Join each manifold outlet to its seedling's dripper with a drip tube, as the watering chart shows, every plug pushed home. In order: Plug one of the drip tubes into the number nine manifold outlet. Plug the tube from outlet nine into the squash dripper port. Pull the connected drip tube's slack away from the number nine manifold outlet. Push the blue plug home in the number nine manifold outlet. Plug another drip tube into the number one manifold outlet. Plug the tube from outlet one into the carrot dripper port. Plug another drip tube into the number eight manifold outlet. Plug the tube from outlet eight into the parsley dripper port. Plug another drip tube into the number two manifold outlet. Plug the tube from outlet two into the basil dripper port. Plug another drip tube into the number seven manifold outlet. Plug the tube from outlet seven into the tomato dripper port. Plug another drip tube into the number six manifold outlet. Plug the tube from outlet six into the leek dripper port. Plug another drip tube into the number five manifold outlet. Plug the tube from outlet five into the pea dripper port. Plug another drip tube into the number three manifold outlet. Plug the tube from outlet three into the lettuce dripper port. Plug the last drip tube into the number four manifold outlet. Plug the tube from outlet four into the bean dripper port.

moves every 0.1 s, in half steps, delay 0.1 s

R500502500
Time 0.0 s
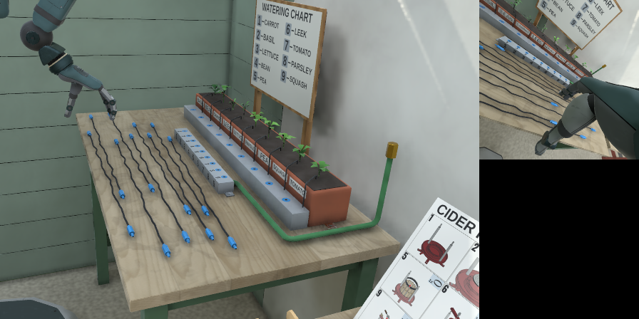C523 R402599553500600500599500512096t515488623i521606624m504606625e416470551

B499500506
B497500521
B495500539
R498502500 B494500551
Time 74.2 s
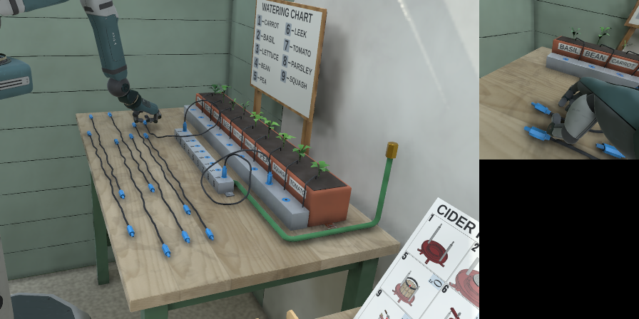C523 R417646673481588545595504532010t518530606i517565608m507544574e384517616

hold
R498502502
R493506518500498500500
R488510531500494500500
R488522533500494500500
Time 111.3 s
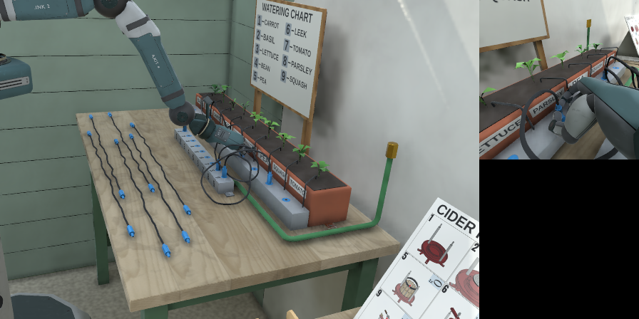C523 R509633585543567561579504439003t518534606i519558608m506545562e417525563

R494520501
R494522501
R492526502
R490530502
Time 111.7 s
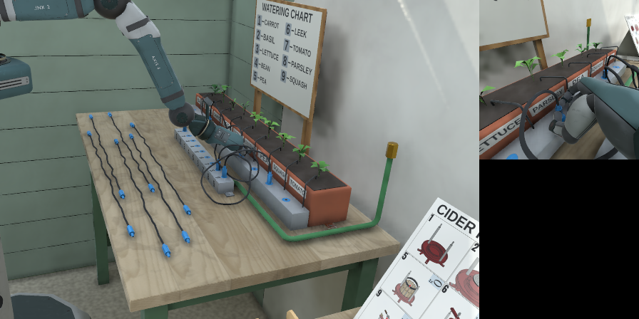C523 R509634585543567561579503439003t517534606i519558608m506545563e418526563

R490532502t503521487i504479486m500500499
R490526500
hold
hold
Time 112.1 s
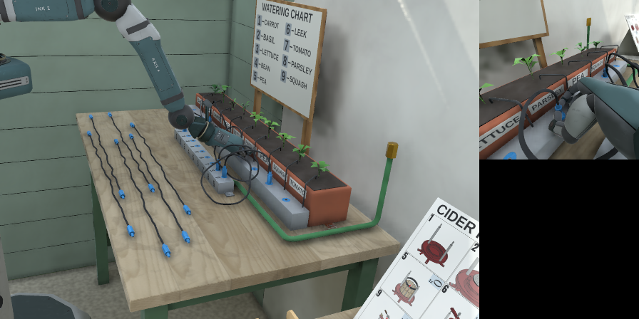C523 R509635585544566561580503439002t518535605i519559608m506545563e418527563

R490522502t502520488
R494514501t501510495i502489494
R498504500t500499500i500499500
R500502500t500497500i500502500
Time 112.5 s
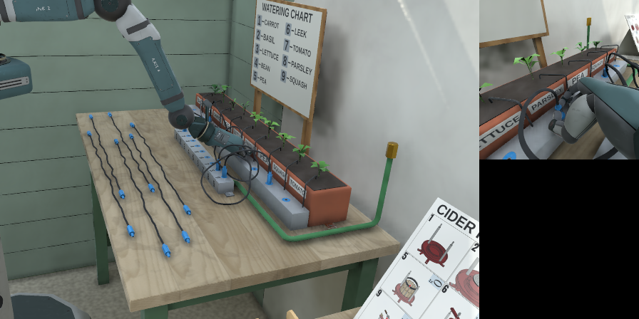C523 R509635585543567561580503439002t518535605i519559608m506545562e418527563

R500500500t499495500i498505500
R497486496502502500500
R495466493500500500500
R492446491489494498500i500502500m500499504
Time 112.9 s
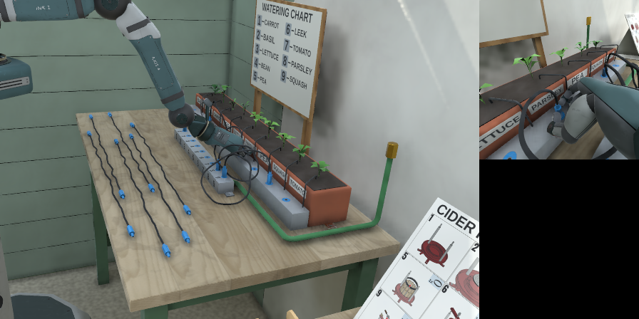C523 R509634585543567561579504439008t518531605i519563609m506545562e417525563

R492432491477486496500t500500501i500501499m500498507
R495426495462476495500m500499508
R498424500452466493500t500500501i499500500m500499507
R499428504446462494500i499500500m500500505
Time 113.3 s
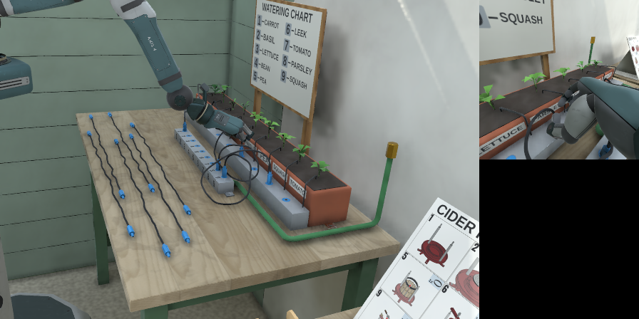C523 R507620583539575553585493448009t518530606i518564608m506543569e414512561

R499432506444460492500
R499438504444460492500m500500502
R496440499446460492500
R490442492444462492500
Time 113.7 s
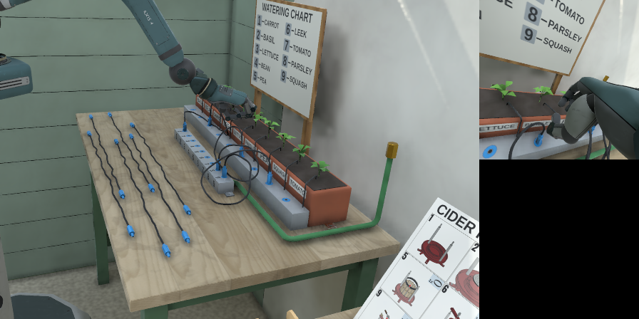C523 R507605582532591528594473482009t518530606i518564608m506543573e408499561

R484448479444464494500
R472464448448470496500
R458482418455478498500
R451496402459486500500
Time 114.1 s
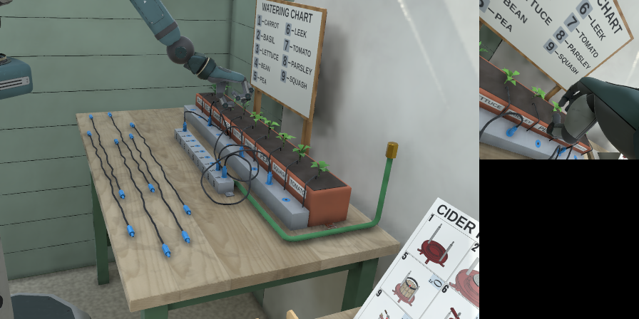C523 R502594573533594495592469523009t518530606i518564608m506543574e399487557

R447504394464490501500
R446510390464492503500
R446512390464492505500
R448520390464492505500
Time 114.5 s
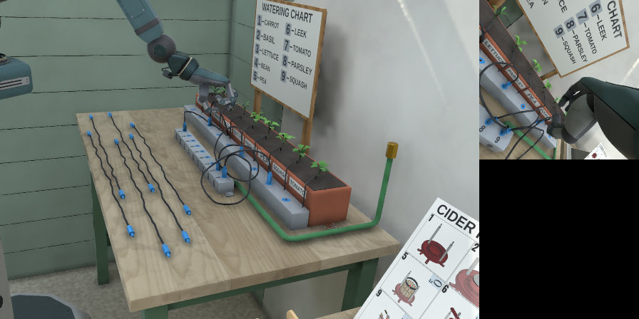C523 R490594549533590471590479538009t518530606i518564608m506543574e395481550

R449534392465494507500
R454556401471496508500
R459578412477498506500
R469600433485500505500
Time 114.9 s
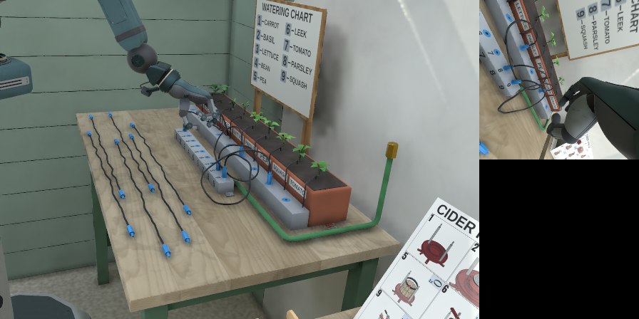C523 R479603528531582453589492545009t518530606i518564608m506543574e397485541

R478610451490502502500
R485612466496504501500
R490608478
R493592483500504500500
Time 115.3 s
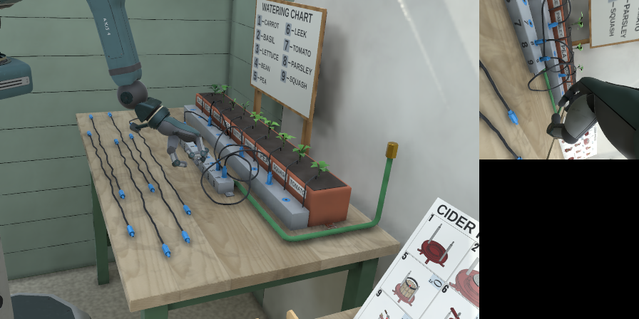C523 R475626518529580447590497544009t518530606i518564608m506543574e409502535

R493574487
R495552493
R495536495
R497520496
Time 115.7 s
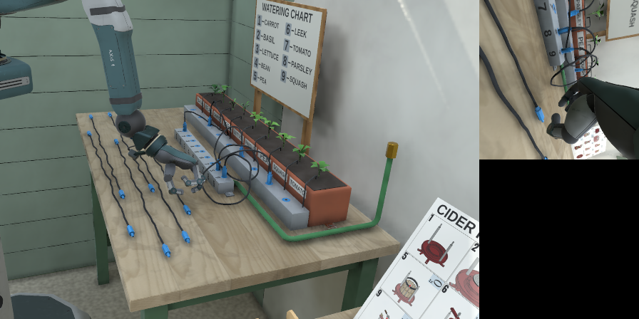C523 R474639516528580447591497542009t518530606i518564608m506543574e412511533

R500508500500500500500
hold
R500500500
hold
